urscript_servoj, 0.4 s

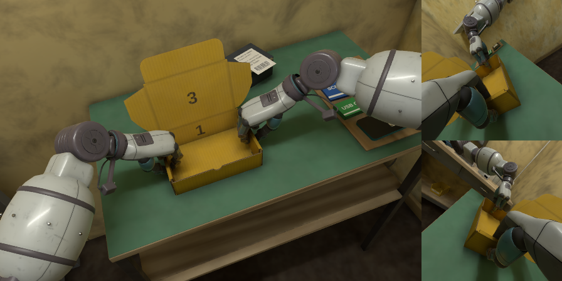R joints 76 36 -69 89 94 -50 -51, 728 -4 48, 14 17 -98, 5 98 18, 0, tips 22 48 151, 24 72 153, 9 55 83. L joints 48 43 -28 96 81 -66 -54, 706 226 39, 18 -10 -98, -28 95 -15, 0, tips 21 -42 152, 25 -69 153, 9 -57 78. Torso joints 510. Base. Camera 197 147 710, 64 -5 -77, -20 -97 -10
servoj([1.3347, 0.6280, -1.2093, 1.5565, 1.6378, -0.8808, -0.8962]) # right
rq_move(255) # right
set_thumb([0.022, 0.048, 0.151]) # right
set_index([0.024, 0.072, 0.153]) # right
set_middle([0.009, 0.055, 0.083]) # right
servoj([0.8333, 0.7553, -0.4930, 1.6832, 1.4071, -1.1573, -0.9370]) # left
rq_move(255) # left
set_thumb([0.021, -0.042, 0.152]) # left
set_index([0.025, -0.069, 0.153]) # left
set_middle([0.009, -0.057, 0.078]) # left
set_torso([0.510])
set_base([0.000, 0.000, 0.0000])

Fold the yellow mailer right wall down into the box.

servoj([1.3541, 0.6197, -1.2236, 1.5539, 1.6144, -0.8986, -0.8692]) # right
set_thumb([0.025, 0.066, 0.144]) # right
set_index([0.028, 0.050, 0.144]) # right
set_middle([0.009, 0.056, 0.082]) # right
servoj([0.8284, 0.7494, -0.4957, 1.6715, 1.4092, -1.1529, -0.9451]) # left
set_thumb([0.023, -0.051, 0.150]) # left
set_index([0.025, -0.066, 0.151]) # left
set_middle([0.009, -0.056, 0.078]) # left
set_base([0.000, 0.000, -0.0002])
